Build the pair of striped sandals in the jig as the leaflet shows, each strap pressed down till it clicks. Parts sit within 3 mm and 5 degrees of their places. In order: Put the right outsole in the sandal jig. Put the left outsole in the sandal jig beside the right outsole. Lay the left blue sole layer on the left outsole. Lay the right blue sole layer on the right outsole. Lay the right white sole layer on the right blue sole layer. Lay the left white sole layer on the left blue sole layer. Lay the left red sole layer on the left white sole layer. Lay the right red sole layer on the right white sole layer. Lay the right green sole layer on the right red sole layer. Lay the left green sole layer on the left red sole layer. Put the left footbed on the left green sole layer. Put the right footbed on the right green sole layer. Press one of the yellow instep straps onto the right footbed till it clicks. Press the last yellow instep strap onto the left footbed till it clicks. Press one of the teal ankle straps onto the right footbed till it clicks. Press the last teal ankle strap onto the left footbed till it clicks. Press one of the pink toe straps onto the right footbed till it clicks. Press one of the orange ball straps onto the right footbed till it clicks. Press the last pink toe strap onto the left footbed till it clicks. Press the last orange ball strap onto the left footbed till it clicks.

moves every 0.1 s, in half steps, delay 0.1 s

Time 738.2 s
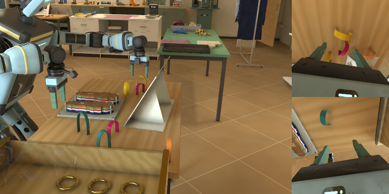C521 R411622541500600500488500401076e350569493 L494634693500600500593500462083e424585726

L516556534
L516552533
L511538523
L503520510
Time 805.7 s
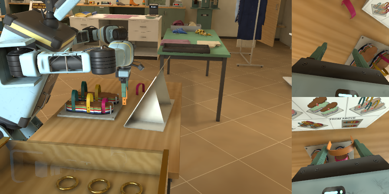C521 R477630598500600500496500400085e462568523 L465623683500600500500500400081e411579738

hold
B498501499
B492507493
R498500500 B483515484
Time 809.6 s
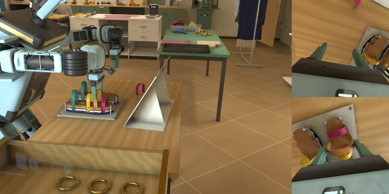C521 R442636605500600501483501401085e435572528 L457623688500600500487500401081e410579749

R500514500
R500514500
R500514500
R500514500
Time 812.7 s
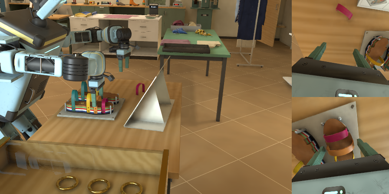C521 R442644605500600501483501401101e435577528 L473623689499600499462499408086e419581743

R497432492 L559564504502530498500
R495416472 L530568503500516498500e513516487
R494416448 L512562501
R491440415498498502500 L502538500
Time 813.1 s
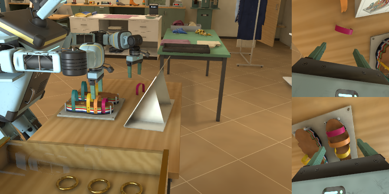C521 R441631602501600501483501401101e433570525 L487634689499600500441499419086e426585737

R488466389 L500518498
R489486377e436496388
R490496374500498500500e424500392
R488500375e415506399
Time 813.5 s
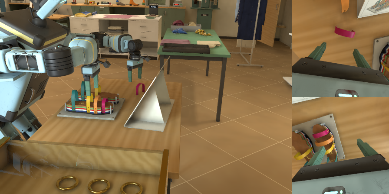C521 R440622580500600501484501401101e423566504 L487640689500600500441500419086e426587737

R488502373e403510402
R488502373e398514415
R490500374e395512427
R490500374498498500500e393512437
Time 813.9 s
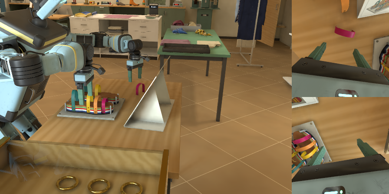C521 R437622551500600501485501401101e402568482 L487639689500600500441500419086e426587737

R489500378e396510451
R490500392
R492502412500500500500 L500502500
R496502446
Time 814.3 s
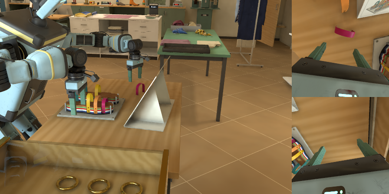C521 R435622525500600500486500401101e379570471 L487639689500600500441500419086e426586737

R499498474
R501500492
R502500496
hold
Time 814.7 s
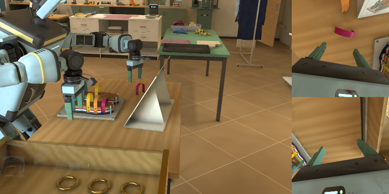C521 R434622517500600500486500401101e373571469 L487640689500600500441500419086e426586737

hold
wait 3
L502506496
L503514490502498500500
L514528482
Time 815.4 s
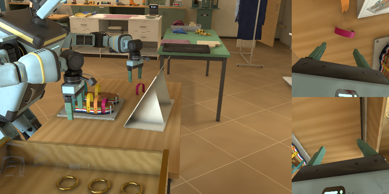C521 R434622517500600500486500401101e373571469 L487640689500600500441500419086e426587737

L526538477
L530534477
L530520477
L520508484
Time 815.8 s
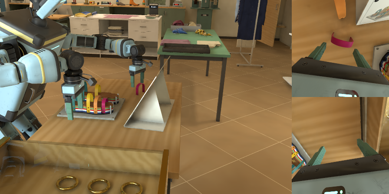C521 R434622517500600500486500401101e373571469 L492647684500600500442500419086e431590732

L511502493
L504500498
hold
L500500500500500500469
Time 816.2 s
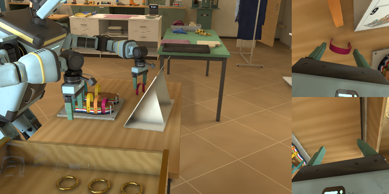C521 R434622517500600500486500401101e373571469 L495648682500600501442501419086e433591729

hold
hold
hold
hold
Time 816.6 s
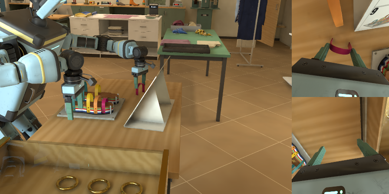C521 R434622517500600500486500401101e373571469 L495648682500600501442500419066e433591729

hold
L500490498
L495476494500498500500
L482450480498492500500
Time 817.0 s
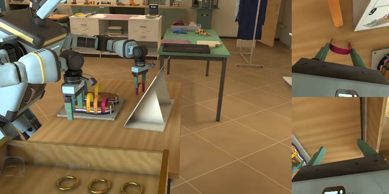C521 R434622517500600500486500401101e373571469 L495646682500600501442501419066e433591729

L463430460498486500500
L443430436500480502500
L426446415500474502500e513480491
L417470404500470502500e518492482
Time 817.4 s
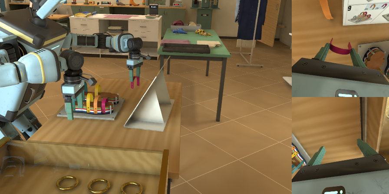C521 R434622517500600500486500401101e373571469 L485633671500600500452500412066e433587729

L413488403500468502500e521504474
L411498403500468502500
L415500407500468502500
L424500416498472502500
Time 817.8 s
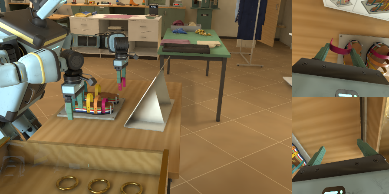C521 R434622517500600500486500401101e373571469 L466630651500600501475501403066e438587723

L440500432498478500500
L461502456500486500500
L482506480500494502500
R500500500 L493508493
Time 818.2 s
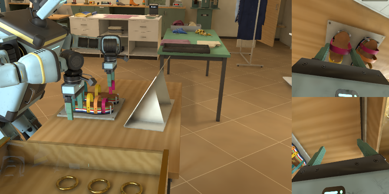C521 R434622517500600500486500401101e373572469 L455630638500600501489501401066e444589714

L498510498
L500508500
hold
hold
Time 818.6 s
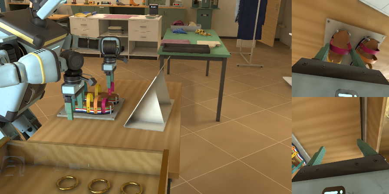C521 R434622517500600500486500401101e373572469 L454632638500600500489500401066e444590713

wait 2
L500504500
L500508500
L500512500
L502514502
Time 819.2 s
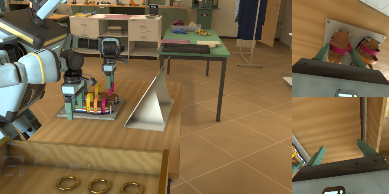C521 R434622517500600500486500401101e373572469 L454633638500600500489500401066e443591713

L500514502500500498500
L500514500
L500516500
L500518500
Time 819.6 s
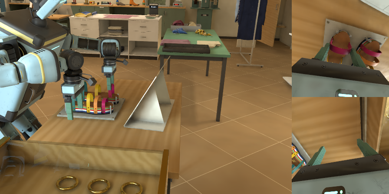C521 R434622517500600500486500401101e373572469 L455635638501600500489500401066e443592714

hold
L500518498
hold
L500518498
hold
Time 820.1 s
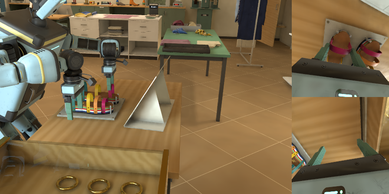C521 R434622517500600500486500401101e373572469 L454635638501600499489500401066e443592714

L500518498
hold
hold
L502518498
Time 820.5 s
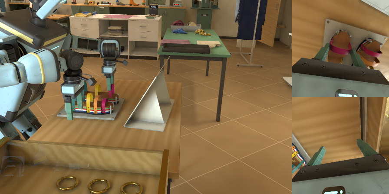C521 R434622517500600500486500401101e373572469 L454636638501600499489499401066e443593714

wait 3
L500518498
hold
hold
L502520496
hold
hold
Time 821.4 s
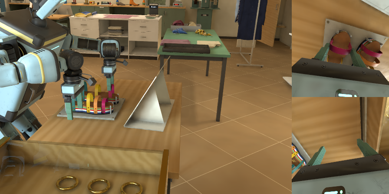C521 R434622517500600500486500401101e373572469 L454636638501600499489499401067e442593714

hold
L500516498
hold
hold
L502518498
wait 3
L500520498
hold
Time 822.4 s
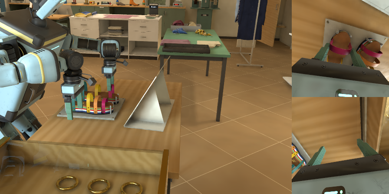C521 R434622517500600500486500401101e373572469 L454636638501600499489499401067e442593714

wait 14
L502508498
L500500498
L500498498
hold
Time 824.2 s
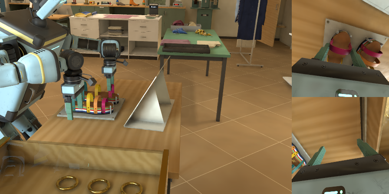C521 R434622517500600500486500401101e373572469 L454636638501600500489500401067e443593714

hold
L500500496506504501500
L499500494512506503500e516480476
L500506496510504501500
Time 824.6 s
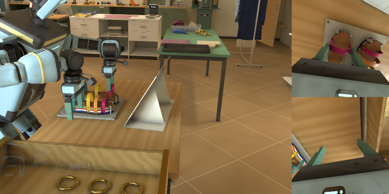C521 R434622517500600500486500401101e373572469 L454636638500600502488502401067e444592712

L500508498e506486495
L498510500
L500508500
L500506500
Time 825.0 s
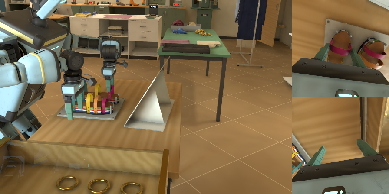C521 R434622517500600500486500401101e373572469 L454637638500600507486507401067e445589710

hold
hold
L500504500
L500510500
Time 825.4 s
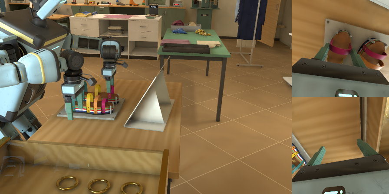C521 R434622517500600500486500401101e373572469 L454638638500600507486507401067e445590710

L500514500
L500514500
L500514500
L500514500
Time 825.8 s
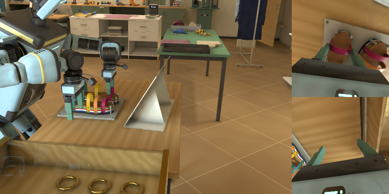C521 R434622517500600500486500401101e373572469 L454641638500600507486507401067e445591710

L500514500
L500514500
L500514500
L500516500
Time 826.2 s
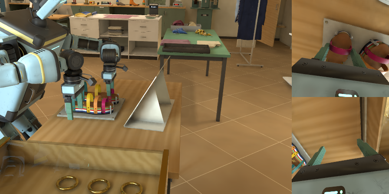C521 R434622517500600500486500401101e373572469 L454643637500600507486507401067e445592710

L500518502
L500518502
L500518502
L502510500
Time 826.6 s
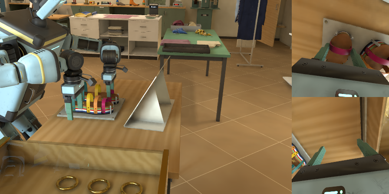C521 R434622517500600500486500401101e373572469 L454644638500600507486507401067e444593710

L500514500
L500516500
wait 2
L500520500
L500522500
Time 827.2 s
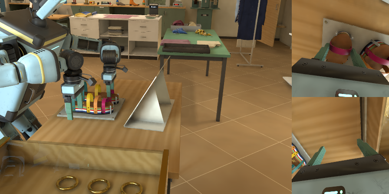C521 R434622517500600500486500401101e373572469 L454644638500600507486507401067e444593711

hold
hold
hold
L500512500
L500502500502500502516
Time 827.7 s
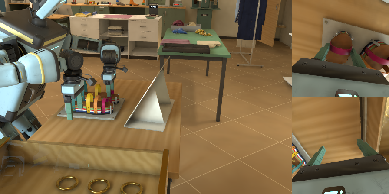C521 R434622517500600500486500401101e373572469 L454644638501600506486506401067e444593711

hold
L500498498
hold
L500496500
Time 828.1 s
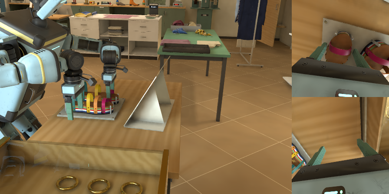C521 R434622517500600500486500401101e373572469 L454644638500600507486507401083e444593710

L502490500
L502478500
L502466502
L504462504500500500521
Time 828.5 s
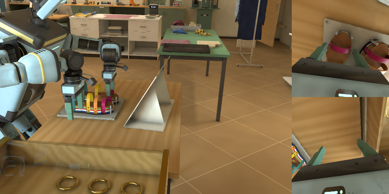C521 R434622517500600500486500401101e373572469 L454641638500600507486507401083e445592710

L520476514498500500500
L537492528
L559498542498500500500
L576500552
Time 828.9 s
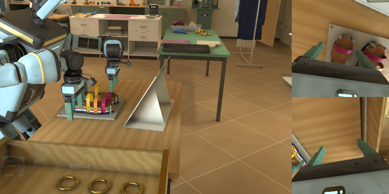C521 R434622517500600500486500401101e373572469 L460636642500600506486506401104e444589713

L585502557498506500500
L585502559498518500500e488484523
L585500561498538500500
L583500559496558500500
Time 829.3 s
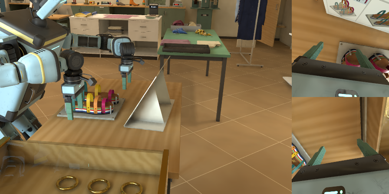C521 R434622517500600500486500401101e373571469 L479636654499600505476504403104e441587719

L578502556498570500500
L576500552498576500500
L574500550498578500500
L574500552498580500500
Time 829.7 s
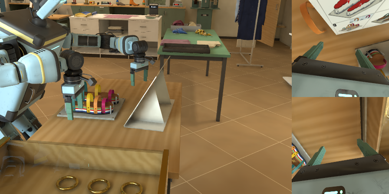C521 R434622517500600500486500401101e373571469 L496636666499600502430501428104e441585719

L574502550498578500500e512486481
L574502548498578498500
L569500547498576498500
L565502545500570498500
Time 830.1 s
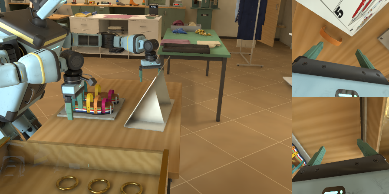C521 R434622517500600500486500401101e373572469 L512636678499600501402500479104e444583715

L559502540500562498500
L539502524500542498500
L519500510500522498500
L508500503500510500500
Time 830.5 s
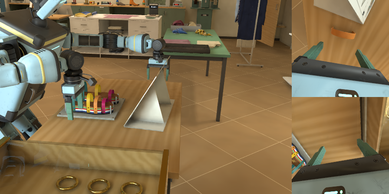C521 R434622517500600500486500401101e373572469 L523637685500600500401500517104e448582706

L504500502
hold
hold
hold
hold
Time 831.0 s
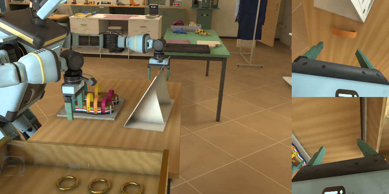C521 R434622517500600500486500401101e373572469 L524636685500600500402500520104e449582704

hold
L498504496496496500500
L493508491490490501500
L490524479488488501500
L490538467490490501500
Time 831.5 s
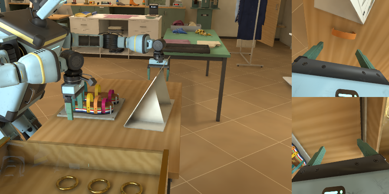C521 R434622517500600500486500401101e373572469 L523637684499600496401500516104e448583705

L492546463494494501500
L494542464
L495528476
L498512486
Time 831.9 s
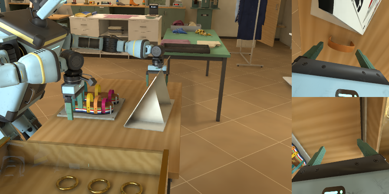C521 R434622517500600500486500401101e373572469 L521646677499600491401500511104e448588705

L499504494
hold
L500500500500500500469
hold
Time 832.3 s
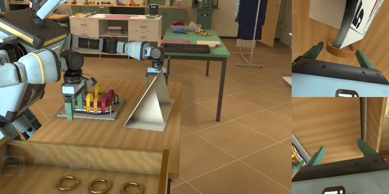C521 R434622517500600500486500401101e373572469 L521648675499600491401500511104e448589704

hold
hold
hold
hold
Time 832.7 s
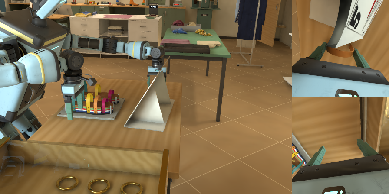C521 R434622517500600500486500401101e373571469 L521647675500600491401501512083e448589704

hold
L502500500
hold
hold
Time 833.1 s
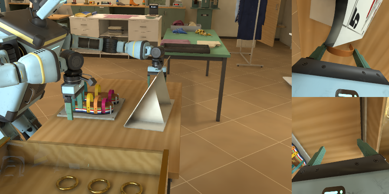C521 R434622517500600500486500401101e373572469 L521646675499600491401500512083e448588704

hold
L500508502500500500510
hold
hold
hold
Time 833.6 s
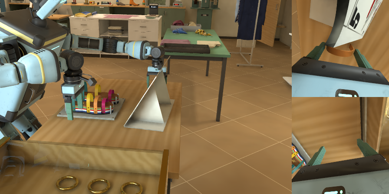C521 R434622517500600500486500401101e373572469 L521647675499600491401500512093e448589704

hold
hold
L500504500500496500500
L500508500500492502480
L498506500
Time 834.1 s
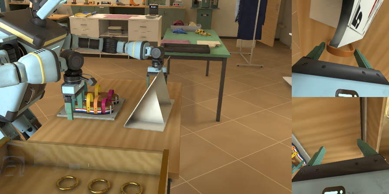C521 R434622517500600500486500401101e373572469 L521647675499600491401500510093e448589704

L498502500500498500500
hold
L500504502
hold
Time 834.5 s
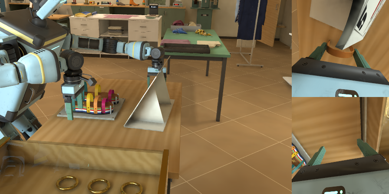C521 R434622517500600500486500401101e373572469 L521648675500600491400500508084e448589704

hold
L498494502
L490482505500496502500
L469458511500482502500
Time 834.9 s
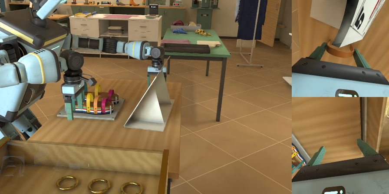C521 R434622517500600500486500401101e373572469 L520647675499600491400500507084e448589705

L445434516502470502500
L424434524502462502500
L408450528500454504500e444482593
L401462531500448504500e439484587
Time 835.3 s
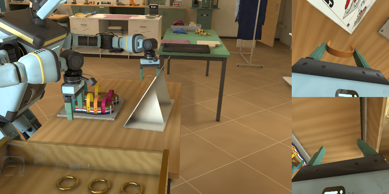C521 R434622517500600500486500401101e373572469 L507635679501600493401500483084e441586719

L388472528500440504500e427488586
L372486528500430504500e415494586
L369494518500422504500e417492573
L381498497500418504500e437490549
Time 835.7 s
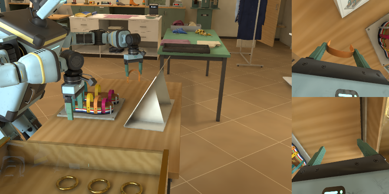C521 R434622517500600500486500401101e373571469 L482630686503600494421499439084e425583738

L394500473500418504500
L416500465498434504500
L460500480498468502500
L489500495
